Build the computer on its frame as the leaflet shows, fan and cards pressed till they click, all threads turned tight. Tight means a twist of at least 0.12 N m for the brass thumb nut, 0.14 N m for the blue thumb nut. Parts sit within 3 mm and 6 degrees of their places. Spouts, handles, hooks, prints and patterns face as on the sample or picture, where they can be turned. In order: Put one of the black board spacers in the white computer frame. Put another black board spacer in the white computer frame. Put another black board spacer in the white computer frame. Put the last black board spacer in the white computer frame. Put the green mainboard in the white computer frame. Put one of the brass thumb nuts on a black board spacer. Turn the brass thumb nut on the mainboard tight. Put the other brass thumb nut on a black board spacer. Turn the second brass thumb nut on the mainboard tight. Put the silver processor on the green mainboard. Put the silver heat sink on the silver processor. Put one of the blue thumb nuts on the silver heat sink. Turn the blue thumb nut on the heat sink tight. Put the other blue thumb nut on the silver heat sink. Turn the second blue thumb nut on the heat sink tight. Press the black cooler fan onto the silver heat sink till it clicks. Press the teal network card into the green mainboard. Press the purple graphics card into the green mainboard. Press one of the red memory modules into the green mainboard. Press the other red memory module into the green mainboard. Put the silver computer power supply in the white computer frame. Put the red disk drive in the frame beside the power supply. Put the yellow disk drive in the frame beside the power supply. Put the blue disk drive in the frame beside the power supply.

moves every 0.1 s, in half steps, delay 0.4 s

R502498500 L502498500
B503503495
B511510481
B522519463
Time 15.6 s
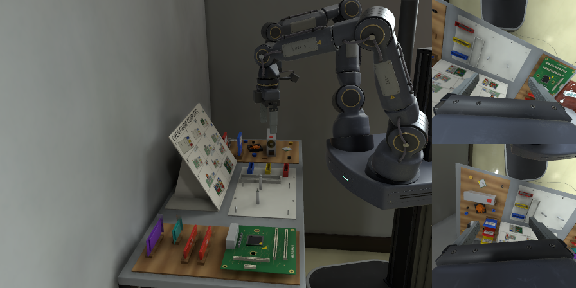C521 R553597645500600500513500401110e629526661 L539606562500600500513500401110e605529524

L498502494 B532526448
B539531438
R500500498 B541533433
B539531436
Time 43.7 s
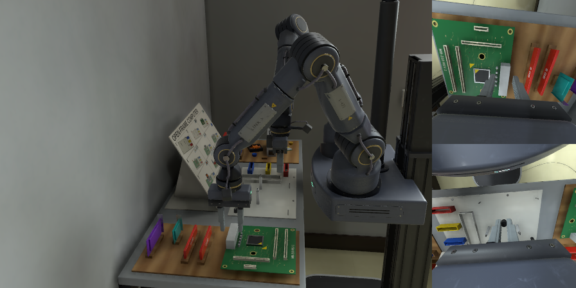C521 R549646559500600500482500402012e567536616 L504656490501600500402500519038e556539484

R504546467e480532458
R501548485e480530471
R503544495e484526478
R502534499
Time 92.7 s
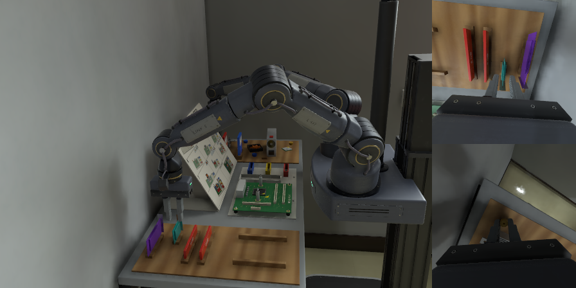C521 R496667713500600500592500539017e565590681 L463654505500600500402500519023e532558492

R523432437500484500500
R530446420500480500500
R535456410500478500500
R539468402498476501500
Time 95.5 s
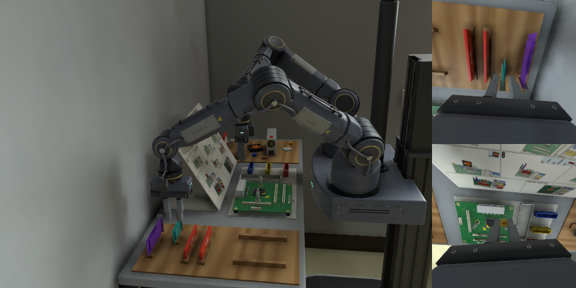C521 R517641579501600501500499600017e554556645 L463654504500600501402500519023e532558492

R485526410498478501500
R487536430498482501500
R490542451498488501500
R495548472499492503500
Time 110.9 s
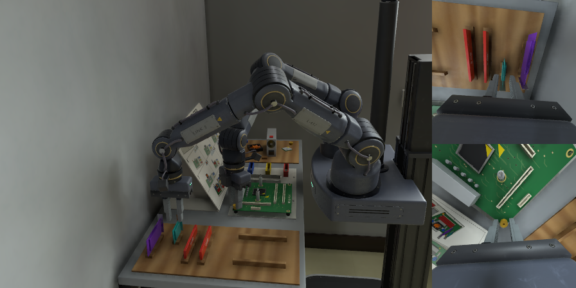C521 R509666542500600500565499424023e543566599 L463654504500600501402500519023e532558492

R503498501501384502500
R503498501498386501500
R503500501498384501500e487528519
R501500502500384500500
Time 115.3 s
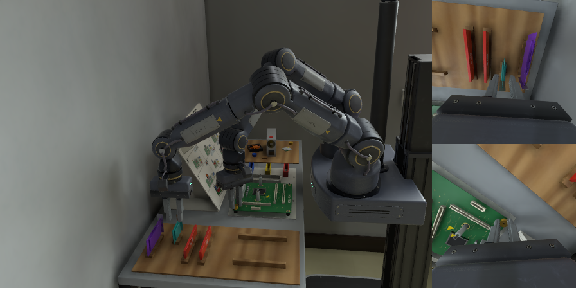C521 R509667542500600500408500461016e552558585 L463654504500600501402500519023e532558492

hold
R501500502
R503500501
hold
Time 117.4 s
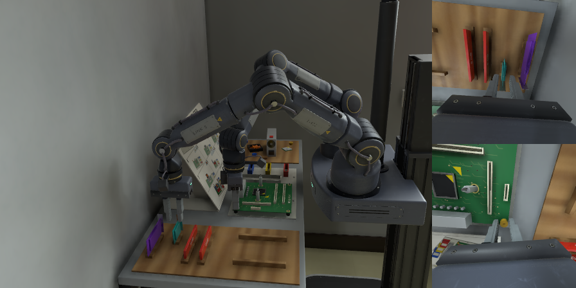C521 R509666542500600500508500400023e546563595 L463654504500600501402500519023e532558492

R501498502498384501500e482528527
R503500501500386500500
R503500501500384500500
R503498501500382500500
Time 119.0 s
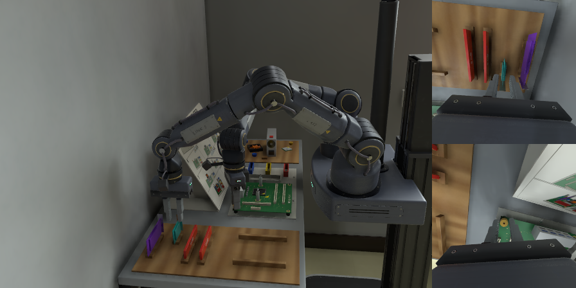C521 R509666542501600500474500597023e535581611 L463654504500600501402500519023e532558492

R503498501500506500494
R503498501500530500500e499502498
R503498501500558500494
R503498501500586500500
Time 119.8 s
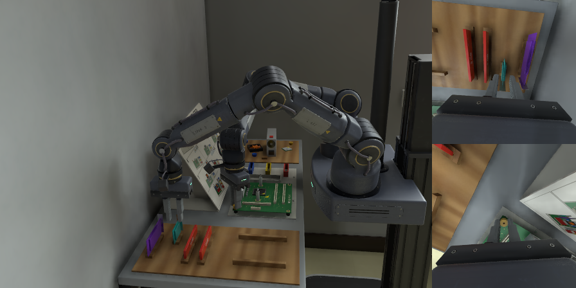C521 R509666542501600500459500591016e535582611 L463654504500600501402500519023e532558492

R501498502502618499500
R503498501502616499500e508484487
R503498503500616500500
R503498503500614500500
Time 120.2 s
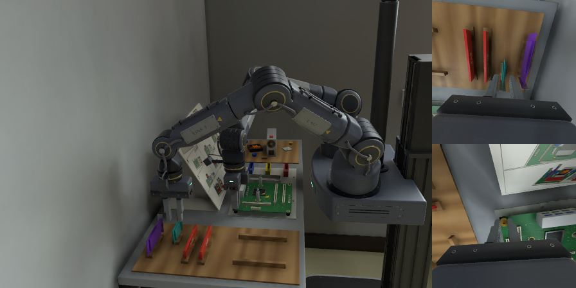C521 R509666542501600500535500594016e536578609 L463654504500600501402500519023e532558492

R503498503502614499500
R503498503502616499500
R503498503502616499500e512482479
R503498503502616499500
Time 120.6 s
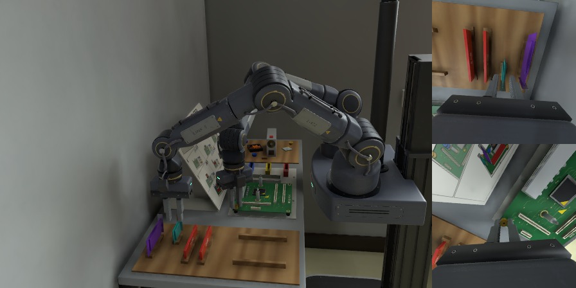C521 R509666541501600499593500536016e538573606 L463654504500600501402500519023e532558492

R505498503502616499500
R505498503502618499500
R505498503500618500500
R505498503500616500500e515484476
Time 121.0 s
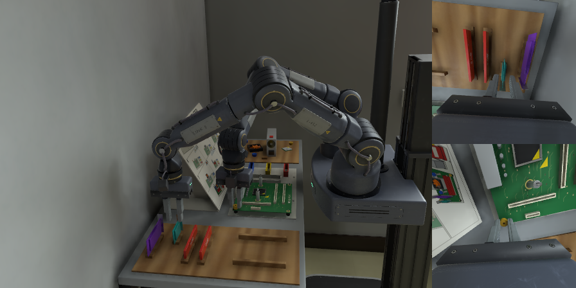C521 R509666541500600499590500456016e541568602 L463654504500600501402500519023e532558492

R505498503499616498500
R505498503499616498500
R504498501499616498500
R504498501502616499500
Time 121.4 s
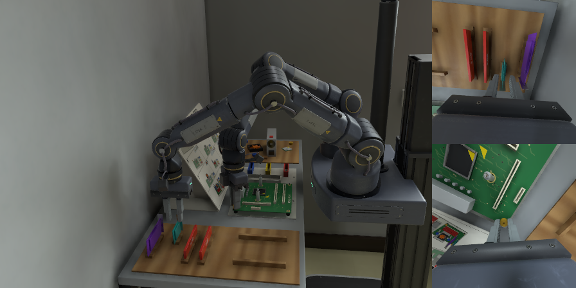C521 R509666542500600500528500404016e545564596 L463654504500600501402500519023e532558492

R504498501502616499500
R504498501500614500500e520492470
R504498501500614500500
R504498501500596500500
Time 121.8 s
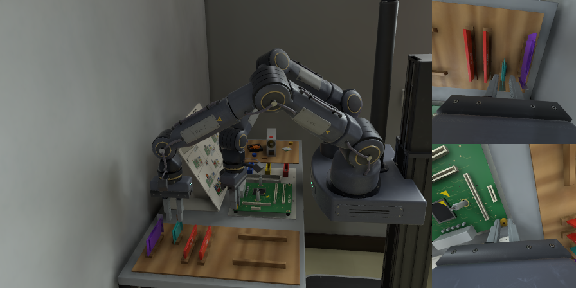C521 R509667542500600499448499415016e549560591 L463654504500600501402500519023e532558492

R504498499500576500510
R504498499500544500507
hold
hold
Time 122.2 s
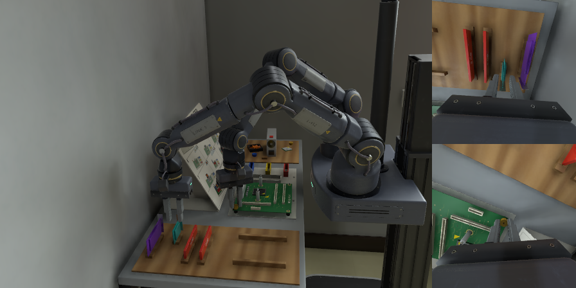C521 R509667542500600500402500481016e553558584 L463654504500600501402500519023e532558492

hold
hold
R501498504500500500500
hold
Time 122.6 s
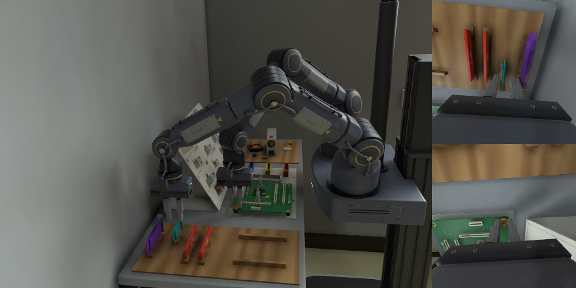C521 R509667542500600500401500516016e556558581 L463654504500600501402500519023e532558492

hold
hold
R503498501500482500500
R503498501500460500500
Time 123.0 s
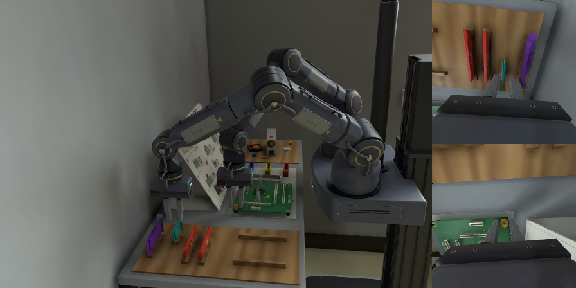C521 R509666542500600500401500516023e556557581 L463654504500600501402500519023e532558492

R501498502500428500500
R503500501498404501500
R503500501498392501500e472512537
R503498501500390500500
R501498502500390500500
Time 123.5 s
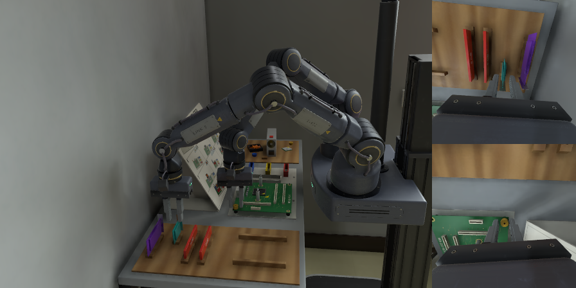C521 R509666542500600500400500503023e555558582 L463654504500600501402500519023e532558492

R503498501500390500500
R503498501500388500500
R503498501500388500500
R503500501498388501500e475524534
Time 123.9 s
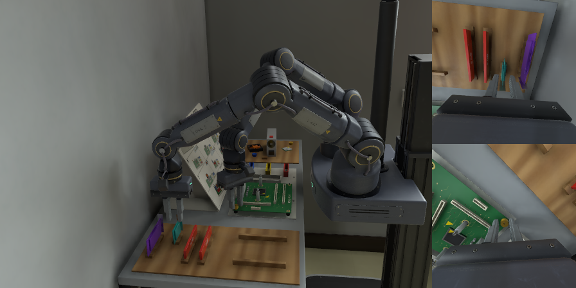C521 R509666542500600500423500436023e550559588 L463654504500600501402500519023e532558492

R501500502498388501500
R501498502500390500500
R502498499500388500500
R503498501500390500500
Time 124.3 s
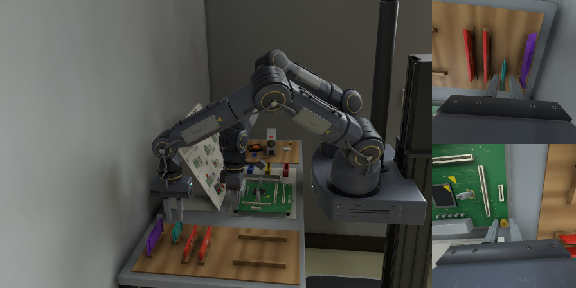C521 R509666542500600500492500400023e547562594 L463654504500600501402500519023e532558492

R503498501500390500500
R503498501500390500500
R503500501498392501500e484526522
R503500503498390501500
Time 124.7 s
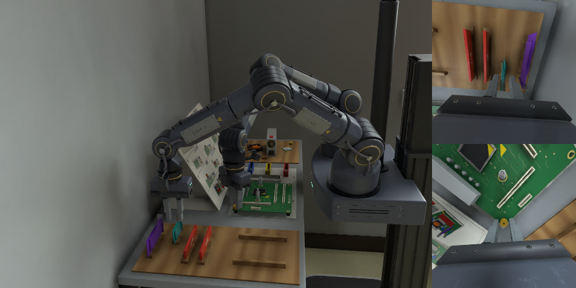C521 R509666542500600500567499426023e543566600 L463654504500600501402500519023e532558492

R503498501500390500500
R503498501501388502500
R501500502500390500500e489526516
R503500501500390500500
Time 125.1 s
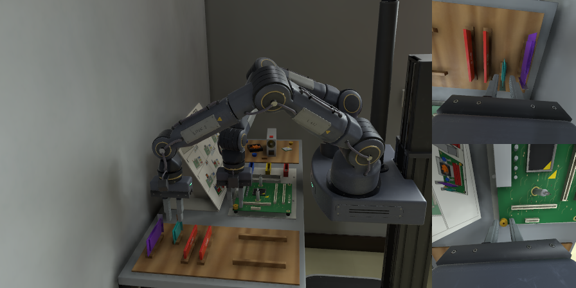C521 R509666542501600500600499496023e540571604 L463654504500600501402500519023e532558492

R501498502498392501500
R503498501498414501500
R503498501500440500494
R503498501500470500500
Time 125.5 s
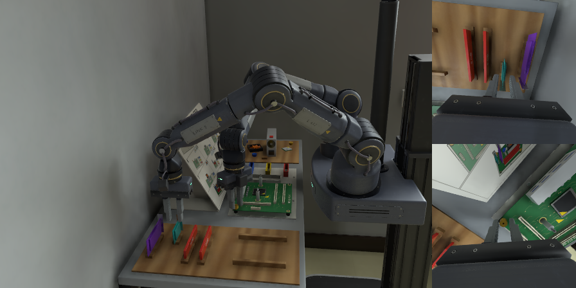C521 R509666542501600500574499568023e537575607 L463654504500600501402500519023e532558492

R503498501500490500500
hold
R503498501500506500494
R503498501500528500500e500502500
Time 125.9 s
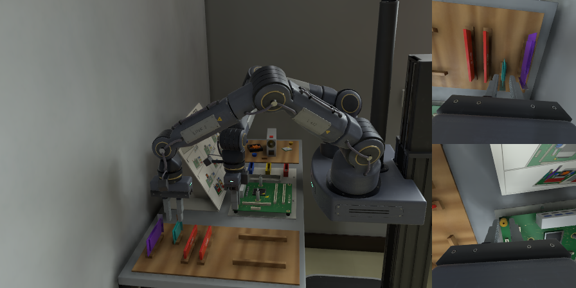C521 R509666542501600500520500598023e536578609 L463654504500600501402500519023e532558492

R503498501500552500494
R503498501500582500500
R503498501500602500500
R503498501500614500500e508480487
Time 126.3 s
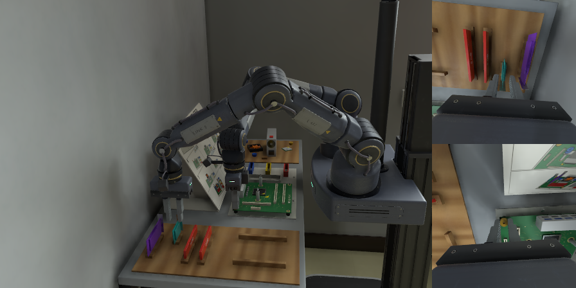C521 R509666542501600500517500599016e536578609 L463654504500600501402500519023e532558492

R503498503502614499500
R503498503502616499500
R503498503502616499500e509482484
R503498503502616499500
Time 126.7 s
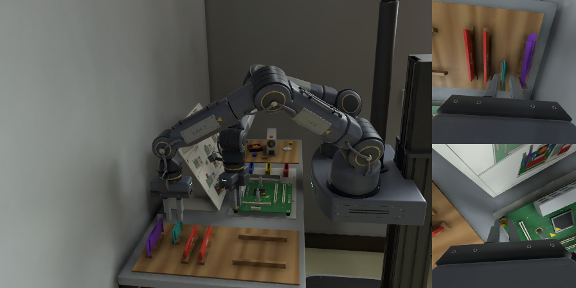C521 R509666542501600499565500576016e537576608 L463654504500600501402500519023e532558492

R503498503502616499500
R503498503502616499500
R503498503500616500500
R505498503500616500500
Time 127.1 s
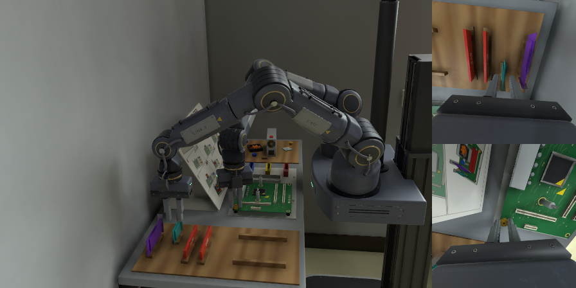C521 R509666541500600499600500504016e539571605 L463654504500600501402500519023e532558492

R505498503502616499500e514486478
R505498503501618497500
R505498503499612498500
R505498503500596500500
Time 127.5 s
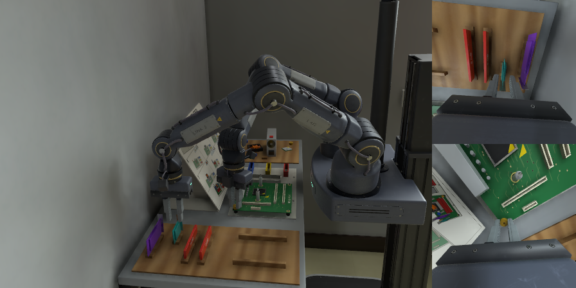C521 R509666542500600499571500429016e542566600 L463654504500600501402500519023e532558492

R505498503500570500500
R504498501500540500500
hold
hold
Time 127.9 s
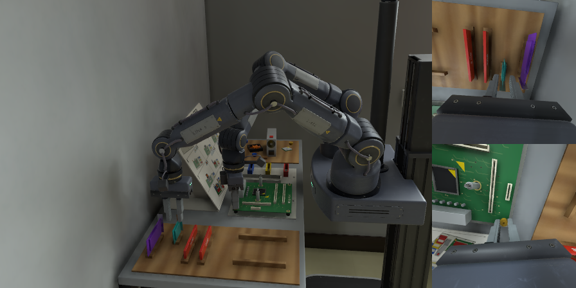C521 R509666542500600499495499400016e546563595 L463654504500600501402500519023e532558492

hold
R504498501499546498500
R504498501499584498500
R504498501500566500500
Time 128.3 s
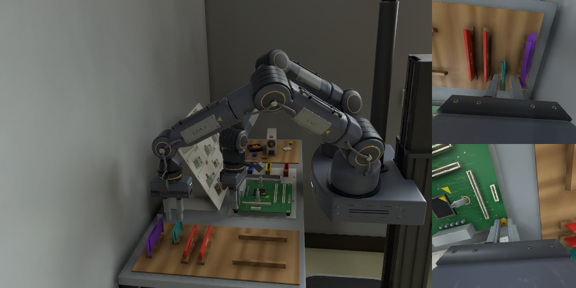C521 R509666542499600500464499407016e548561593 L463654504500600501402500519023e532558492

hold
R503498501500506500500
hold
R503498501500502500510
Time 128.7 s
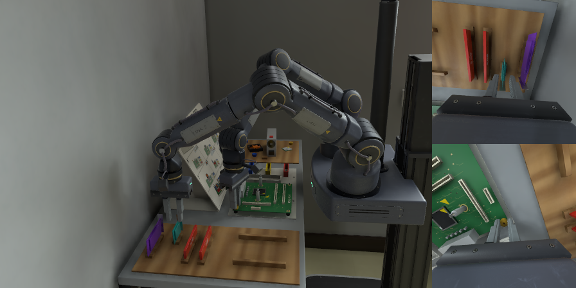C521 R509666542500600500439500421016e549560590 L463654504500600501402500519023e532558492

hold
hold
hold
hold
hold
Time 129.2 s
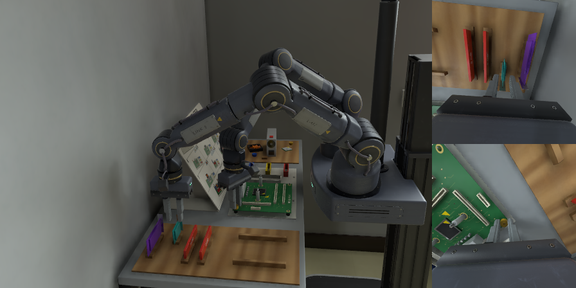C521 R509666542500600500430500429016e550560589 L463654504500600501402500519023e532558492

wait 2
R503488503
R504476505
R506460511500496500500
R511454520500492500503
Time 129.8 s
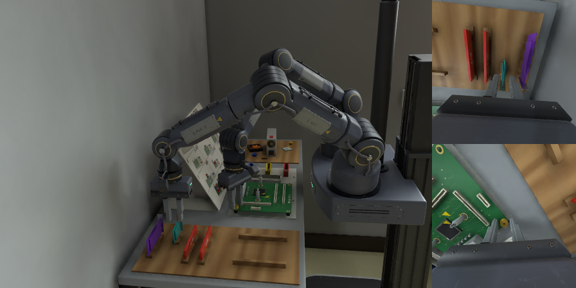C521 R509666542500600500430500429026e550560589 L463654504500600501402500519023e532558492

R519454538500484500500
R528460558500478500500
R539466580500470500500e519456574
R548474592500464500500
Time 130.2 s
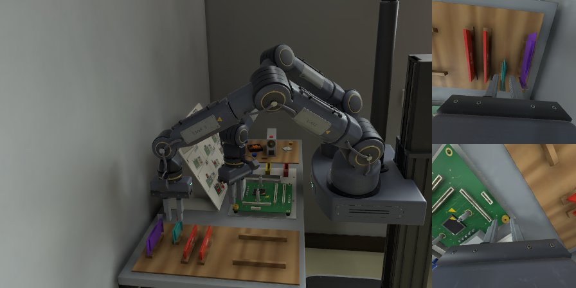C521 R510661543500600500431500428026e551557591 L463654504500600501402500519023e532558492

R550484599500460500500
R550490599502458499500
R552492603501458497500
R551492601499460498500
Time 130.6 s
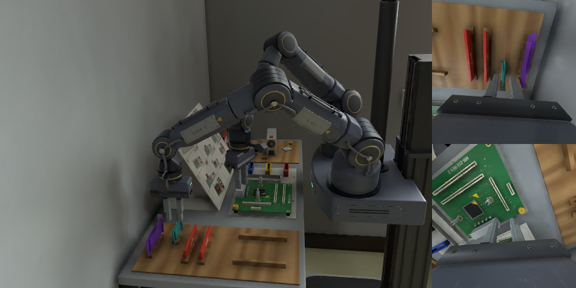C521 R516653556500600500445499417026e556548602 L463654504500600501402500519023e532558492

R552492603500460500500
R552492605500458500500
R552494603502458499500
R551494601502460499500
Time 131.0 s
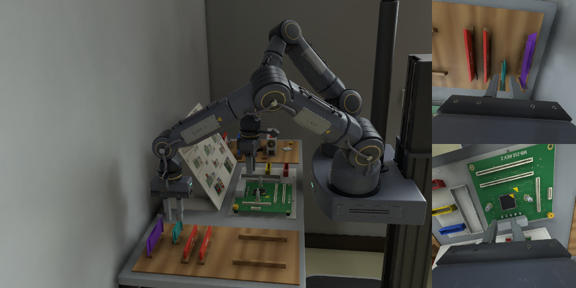C521 R526651576500600500472500404029e562540618 L463654504500600501402500519023e532558492

R551492601500460500500
R552492603500460500500
R550494599502460499500
R551494601502458499500
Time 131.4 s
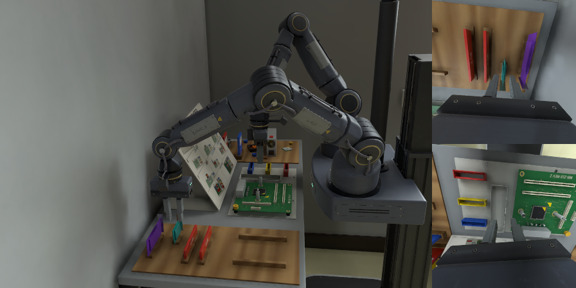C521 R536650597500600500501500400029e573535635 L463654504500600501402500519023e532558492

R549492602500458500500
R548492600500458500500
R550492599502458499500
R550494599502458499500
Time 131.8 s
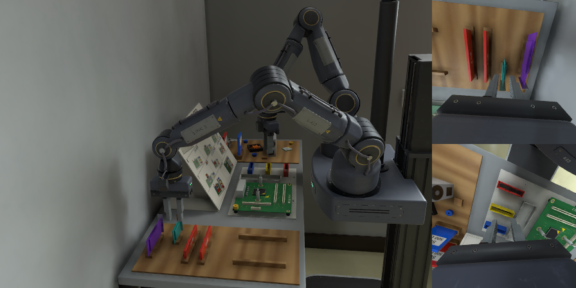C521 R547649619500600500529500404029e588532646 L463654505500600501402500519023e532558492

R551494601502458499500
R550492604502458499500
R550492599500458500500
R550494599500458500500
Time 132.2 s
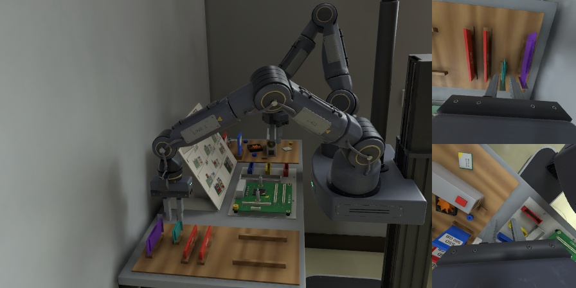C521 R557647639500600500556500417029e605529651 L463654505500600501402500519023e532558492

R548496600502458499500
R550498597502458499500
R549508595500460500500
R543518585500464500500
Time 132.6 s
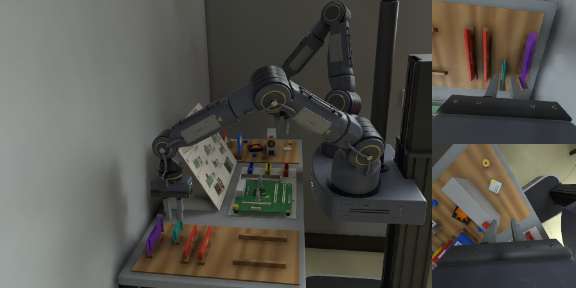C521 R567646661500600499578499437029e615528649 L463654505500600501402500519023e532558492

R533528567502472499500
R525536549502480499500
R516544528502488499500
R509548514500494500500
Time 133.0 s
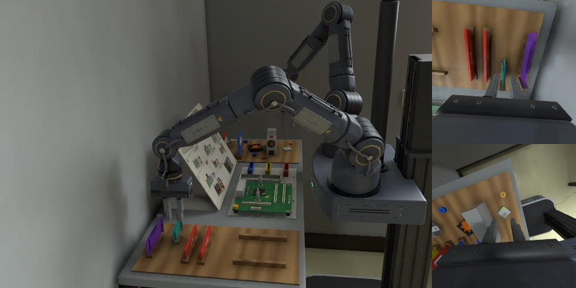C521 R577647681500600499592499461029e617528649 L463654505500600501402500519023e532558492

R505544503
R503536501e491520528
R502520499
R502512499
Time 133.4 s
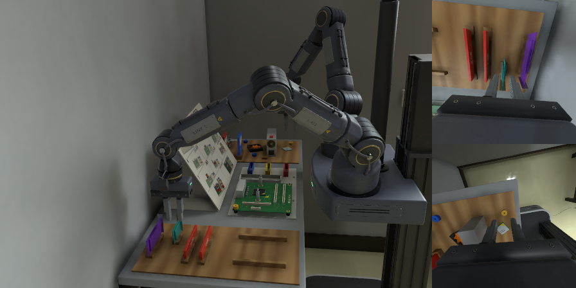C521 R581655690501600500596499474029e613532657 L463654505500600500402500519023e532558492

hold
hold
hold
hold
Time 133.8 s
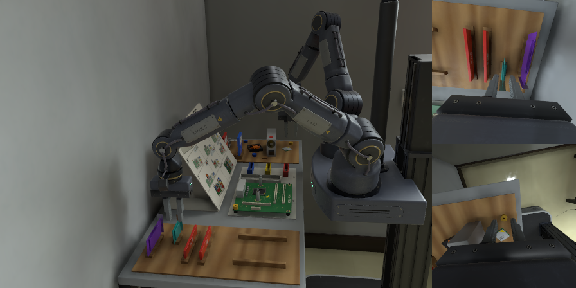C521 R582662690501600499597499474029e610536663 L463654505500600500402500519023e532559492

hold
R501500496
hold
hold
R502498499
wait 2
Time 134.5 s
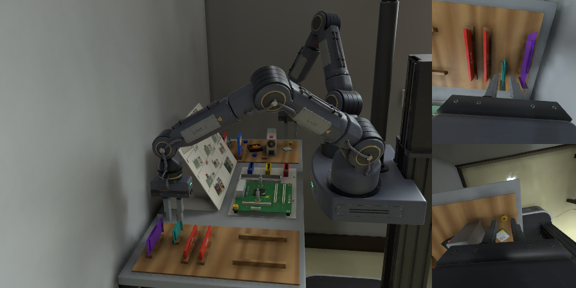C521 R581662690501600500597499474029e610536663 L463654505500600500402500519023e532559492

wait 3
R502510499501498502500
R502522499
R502532499
R502532499
R502524499
R502512499
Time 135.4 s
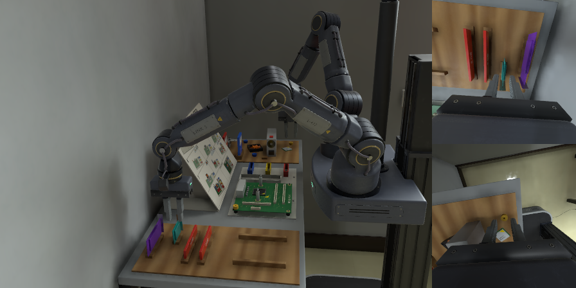C521 R581663690500600500597500474029e610536663 L463654505500600500402500519023e532559492

hold
hold
R502498499502500499494
hold
